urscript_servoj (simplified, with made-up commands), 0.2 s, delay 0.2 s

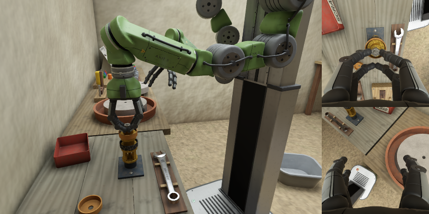R joints 32 -35 22 144 156 147 170, 328 -192 185, 46 35 -82, 50 -86 -9, 126, tips 18 -74 147, 18 74 147, -18 74 147, -18 -74 147. L joints -7 6 64 41 123 144 113, 564 141 160, 0 0 -100, -96 28 0, 15, tips 18 15 147, 18 -16 147, -18 -6 143, -18 6 143. Torso joints 742. Base. Camera 670 680 425, -35 -87 -36, -93 37 -1
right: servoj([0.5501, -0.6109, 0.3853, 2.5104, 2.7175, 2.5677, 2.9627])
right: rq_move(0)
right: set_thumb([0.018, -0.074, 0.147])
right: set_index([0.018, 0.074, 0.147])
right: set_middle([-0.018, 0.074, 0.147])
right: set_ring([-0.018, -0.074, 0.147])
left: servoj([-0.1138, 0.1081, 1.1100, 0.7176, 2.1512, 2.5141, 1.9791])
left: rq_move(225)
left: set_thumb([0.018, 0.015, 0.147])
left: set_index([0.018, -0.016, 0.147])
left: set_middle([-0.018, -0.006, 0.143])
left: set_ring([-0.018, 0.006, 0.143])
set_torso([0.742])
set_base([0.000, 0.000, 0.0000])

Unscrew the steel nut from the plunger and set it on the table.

right: servoj([0.5490, -0.6100, 0.3856, 2.5096, 2.7169, 2.5679, 2.9637])
left: servoj([-0.1180, 0.0910, 1.0122, 0.8966, 2.0348, 2.6561, 2.5674])
left: rq_move(255)
left: set_thumb([0.018, 0.004, 0.143])
left: set_index([0.018, 0.000, 0.141])
left: set_middle([-0.018, 0.001, 0.140])
left: set_ring([-0.018, -0.001, 0.140])
set_base([0.000, 0.000, -0.0001])
